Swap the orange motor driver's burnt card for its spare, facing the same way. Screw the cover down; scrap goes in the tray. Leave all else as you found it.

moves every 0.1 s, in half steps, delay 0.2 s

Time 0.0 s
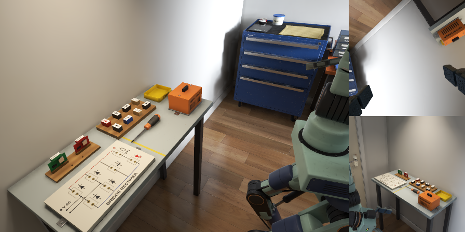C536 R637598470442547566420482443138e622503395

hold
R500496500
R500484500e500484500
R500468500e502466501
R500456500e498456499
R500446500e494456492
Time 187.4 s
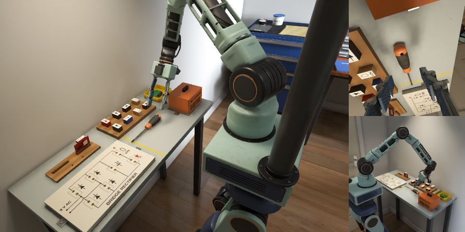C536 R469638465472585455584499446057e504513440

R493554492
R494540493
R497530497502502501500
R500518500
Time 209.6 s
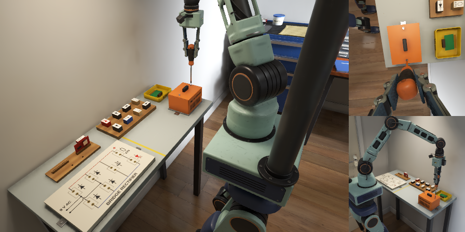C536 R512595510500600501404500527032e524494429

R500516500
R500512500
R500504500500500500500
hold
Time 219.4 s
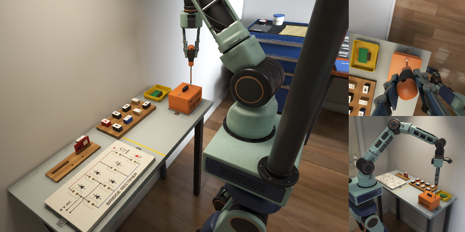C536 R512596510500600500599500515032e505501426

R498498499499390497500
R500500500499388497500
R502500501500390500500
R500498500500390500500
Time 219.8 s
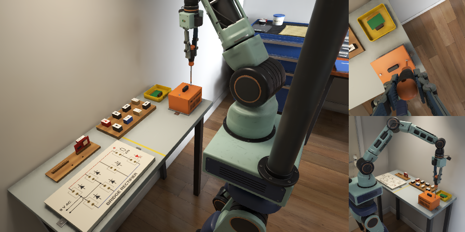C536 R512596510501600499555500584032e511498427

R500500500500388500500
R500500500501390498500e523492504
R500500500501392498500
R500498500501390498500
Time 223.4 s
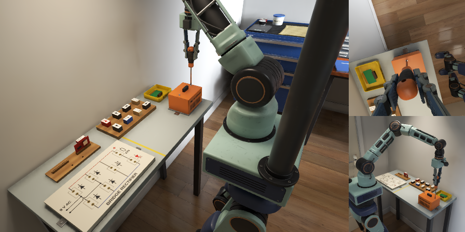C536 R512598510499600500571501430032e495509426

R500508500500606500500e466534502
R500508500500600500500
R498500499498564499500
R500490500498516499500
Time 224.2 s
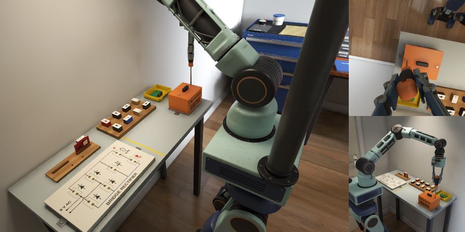C536 R512596510499600500506500400032e491512426

R500500500500390500500
R502500501500390500500
R500498500500388500500e528480502
R500498500501388498500
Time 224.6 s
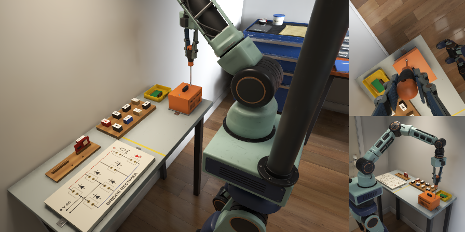C536 R512596510499600500578500437032e498506426

R500500500501390498500
R500500500501390498500
R500498500499388497500
R500498500498390499500e526486505
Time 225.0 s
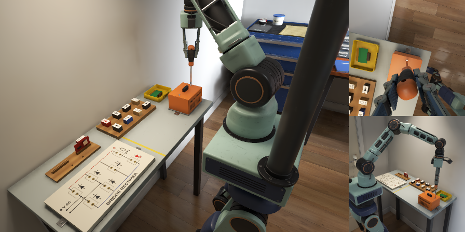C536 R512596510500600500599500515032e505501426

R500500500500390500500
R500500500500390500500
R500498500501390498500
R499498502501390498500
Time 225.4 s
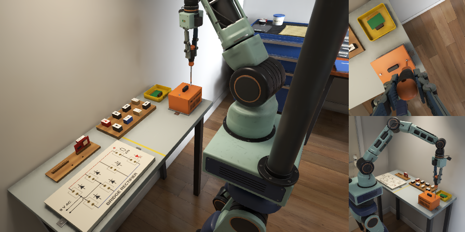C536 R512596510500600499563500577032e509499427

R500500500500390500500e523492502
R500500500500390500500
R500500500501388498500
R500500500501388498500
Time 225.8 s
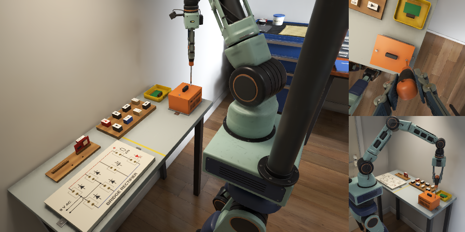C536 R512596510500600500486500599032e515497428

R500500500500388500500
R500500500500394500500
R500500500501424498500
R500502500501454498500
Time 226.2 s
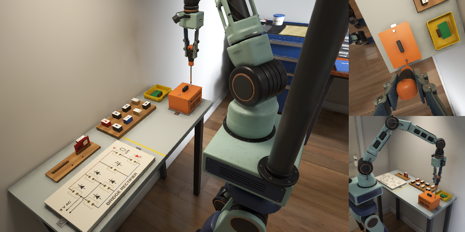C536 R512596510500600500412500547032e523495429

R500510500500478500500
R503516499
R501512498
R500506500500500500500
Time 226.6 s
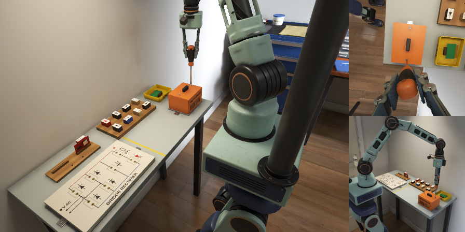C536 R512598510500600501402500517032e524495429

hold
hold
R500506500500544500500e481504498
R500506500499588502500
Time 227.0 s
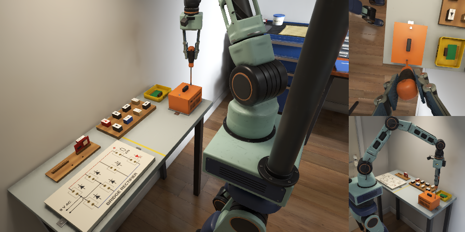C536 R512598510500600501401500517032e524495430

R498508499500606500500
R498508499500608500500
R498508499499606502500
R497508501499606502500e469512497
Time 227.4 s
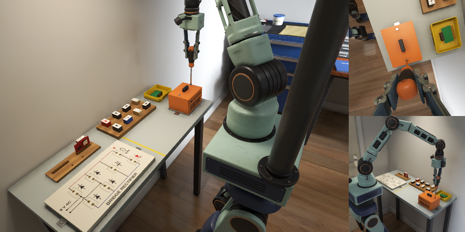C536 R512598510501600500428500570032e519496429

R497508501499608502500e465514495
R498508499500608500500
R500508500500608500500
R500508500500606500500
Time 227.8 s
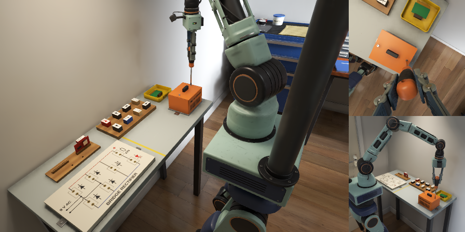C536 R512598510500600500499500600032e513498428

R500508500500606500500
R498508499500606500500e464518497
R500508500500606500500e461520498
R497508501500608500500e463520499
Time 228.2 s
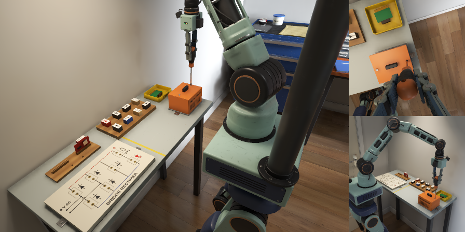C536 R512598510500600500570500571032e507500427

R498508499500606500500e468520499
R498508499500606500500e468522499
R500508500500606500500e468524499
R500508500500606500500e467526500
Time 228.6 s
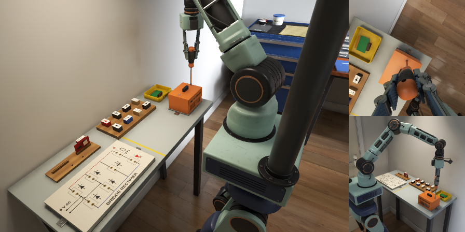C536 R512598510499600500600501501032e501504427

R500508500500608500500e465526500
R498508499500606500500e465528500
R498508499500606500500
R498508499498606499500
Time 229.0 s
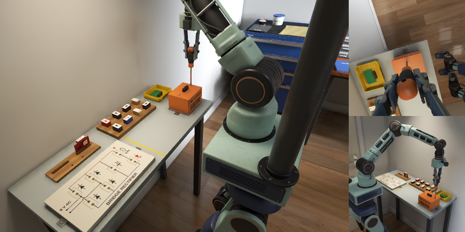C536 R512598510499600500571501430032e494509427

R498508499498606499500
R500508500500600500500e469532501
R498500499500564500500
R498490499499516497500
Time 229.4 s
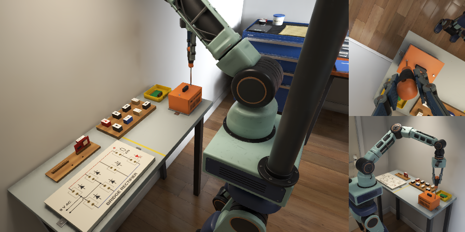C536 R512598510499600500502500400032e489515427

R500488500499458497500
R500492500500414500500
R500496500500394500500e527472499
R500498500500390500500
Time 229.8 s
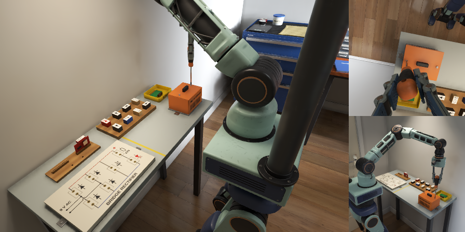C536 R512596510500600500507500400032e491512426

R499498502500388500500
R502498501500390500500
R500498500500390500500e526478501
R500500500501390498500
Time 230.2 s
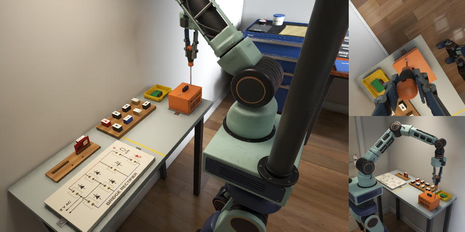C536 R512596510500600500578500437032e498506426

R498500499501390498500
R500500500501390498500
R500498500500388500500
R500498500498388499500e529488504
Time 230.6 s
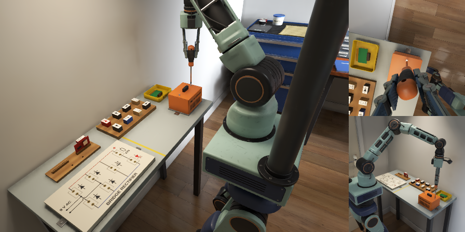C536 R512596510500600500599500515032e504502426

R502498501499390497500
R500500500501390498500
R500500500500390500500
R500500500500388500500
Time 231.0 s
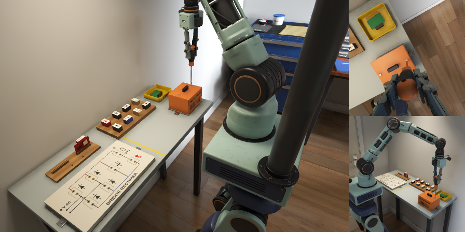C536 R512596510501600499563500577032e509499427

R500500500500388500500e523490502
R500498500501390498500
R498498499501390498500
R500500500501388498500
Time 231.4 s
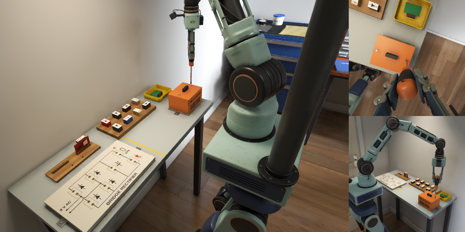C536 R512596510500600500485500599032e515497428

R502500501500390500500
R500502500500396500500
R500502500500422500500
R500502500500452500500
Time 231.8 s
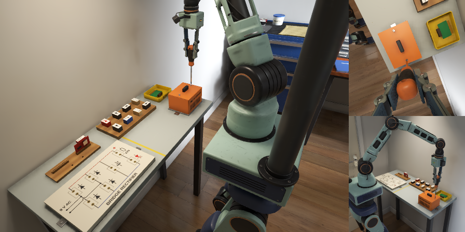C536 R512596510500600500412500547032e523495429

R500508500500478500500
R500516500e490506502
Re490504502
hold
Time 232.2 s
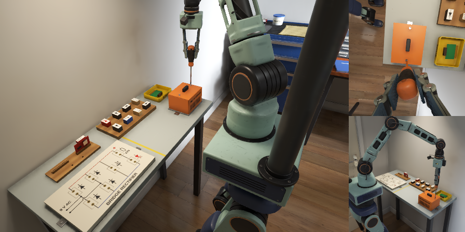C536 R512598510500600500402500517032e523495429

hold
R500506500500500500500
R500506500500506500500
R500506500500544500500
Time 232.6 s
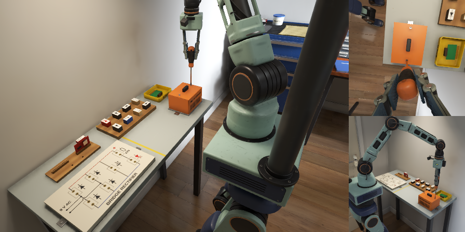C536 R512598510500600501402500517032e523495429

R500506500500582500500
R500506500499600502500
R500508500499604502500
R498508499500604500500
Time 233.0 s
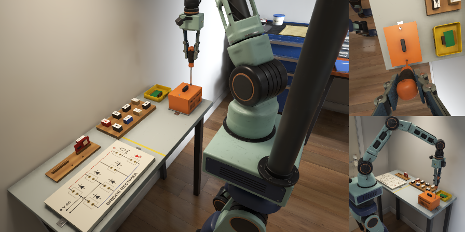C536 R512598510500600500422500562032e520495429

R497508501500604500500e467512496
R497508501500606500500e464514497
R500508500499606502500e469512497
R500508500500606500500
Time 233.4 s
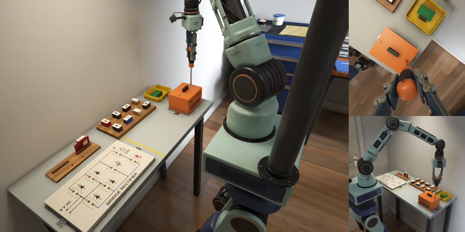C536 R512598510500600500477500597032e516497428

R498508499500604500500
R498508499500606500500
R500508500500606500500
R500508500499604502500e466520498
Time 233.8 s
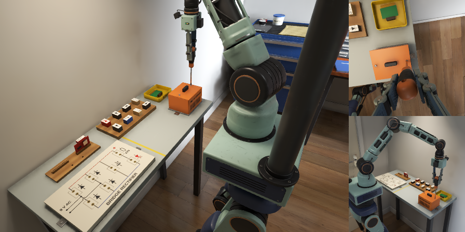C536 R512598510500600500560500580032e509500427

R500508500500604500500
R497508501500604500500
R497508501500604500500
R498508499500604500500
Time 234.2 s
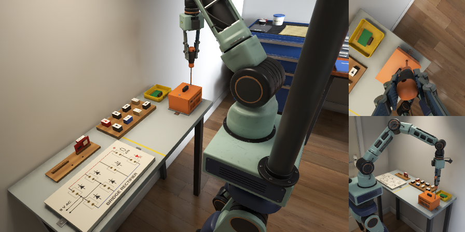C536 R512598510500600500597500525032e504502427

R498508499500604500500e463526499
R498508499500606500500e461528498
R497508501500606500500e465528500
R500508500500604500500e470528499
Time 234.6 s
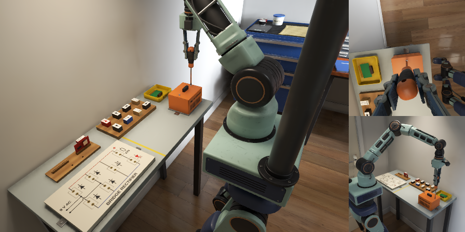C536 R512598510499600500582501442032e496508427

R500508500500604500500e470530499
R500508500500604500500e470530499
R498508499500598500500e471530500
R498508499500562500500
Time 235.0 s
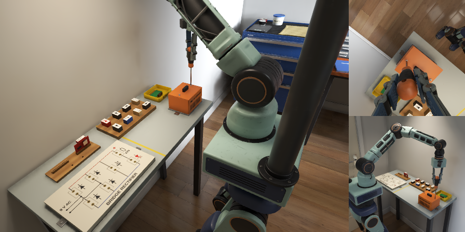C536 R512598510499600500519500402032e490513427

R500508500500524500500
R500508500500508500500
hold
R500508500500510500500
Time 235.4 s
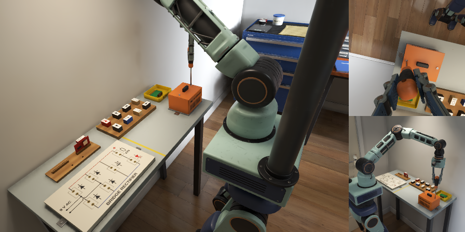C536 R512598510499600501493500400032e488515427

R500508500500540500500
R500508500500572500500
R500508500498588499500
R500508500498584499500e476532505
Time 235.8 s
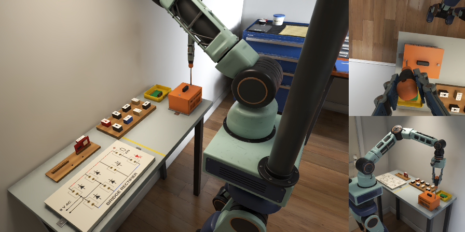C536 R512598510499600501468500405032e487517427

R498508499500554500500
R498508499501524498500
hold
hold
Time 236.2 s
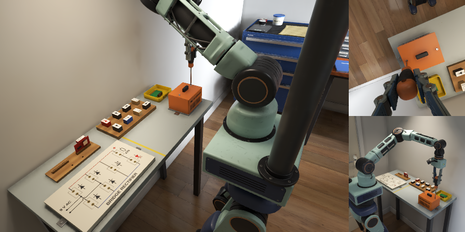C536 R512598510499600501436500424032e484520427

R502492501498506499500
R500474496498502499500
R488452477498484499500
R476436452500460500500
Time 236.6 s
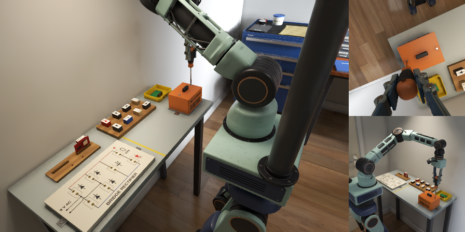C536 R512598510500600500435500424032e484520427

R460468427500428500500
R452498417498408499500e497450409
R450506412499400497500e505452410
R455506419498398499500e518452420
